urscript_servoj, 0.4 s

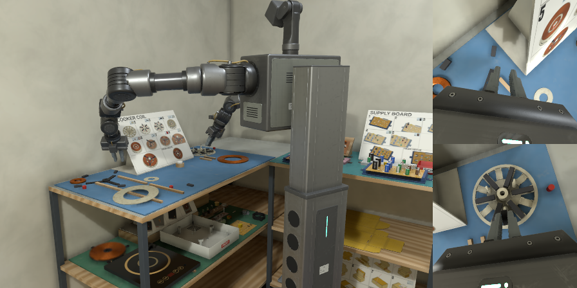R joints 84 -4 -120 42 -35 -1 -56, 763 -15 912, 52 21 -83, 38 -92 0, 13. L joints 90 69 -117 78 -34 14 -103, 573 556 932, 44 -25 -86, -48 -88 1, 21. Torso joints 809. Base. Camera -993 915 1312, 86 -48 -20, -49 -87 -1
servoj([1.4604, -0.0685, -2.1030, 0.7414, -0.6110, -0.0201, -0.9828]) # right
rq_move(225) # right
servoj([1.5751, 1.2054, -2.0445, 1.3668, -0.5946, 0.2431, -1.7936]) # left
rq_move(206) # left
set_torso([0.809])
set_base([0.000, 0.000, 0.0000])

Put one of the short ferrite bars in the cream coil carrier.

servoj([1.4430, -0.0813, -2.1130, 0.7077, -0.5992, -0.0072, -0.9972]) # right
rq_move(237) # right
servoj([1.4038, 1.0835, -2.0028, 1.1210, -0.4089, 0.3091, -1.7300]) # left
set_base([0.000, 0.000, -0.0003])
